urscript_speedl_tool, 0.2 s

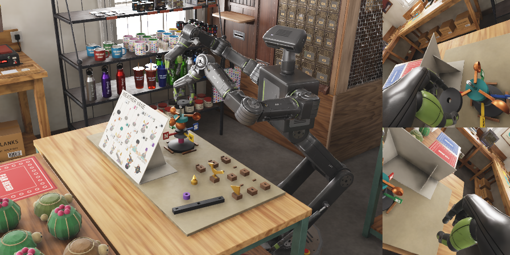R -88 699 2134, 1 100 1, -89 1 -46, 8, tips 15 30 124, 15 63 126, 7 43 75, -10 40 66, -21 39 59. L -37 730 1842, -2 100 0, 94 2 -35, 31, tips 15 -15 124, 15 -76 125, 6 -45 63, -10 -42 56, -22 -42 51. Base. Camera 1008, 0 42 91, 100 0 0

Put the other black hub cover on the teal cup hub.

speedl(in_tool([-0.002, 0.000, 0.000, 0.00, 0.00, 0.00]), a=5) # right
rq_move(232) # right
set_thumb([0.000, 0.000, 0.000]) # right
set_index([0.000, 0.000, 0.000]) # right
set_middle([0.000, 0.000, 0.000]) # right
set_ring([0.000, 0.000, 0.000]) # right
set_little([0.000, 0.000, 0.000]) # right
speedl(in_tool([0.160, -0.110, 0.034, 0.00, 0.01, 0.53]), a=5) # left
rq_move(214) # left
set_thumb([0.000, 0.000, 0.000]) # left
set_index([0.000, 0.000, 0.000]) # left
set_middle([0.000, 0.000, 0.000]) # left
set_ring([0.000, 0.000, 0.000]) # left
set_little([0.000, 0.000, 0.000]) # left
set_base([0.000, 0.000, 0.00])
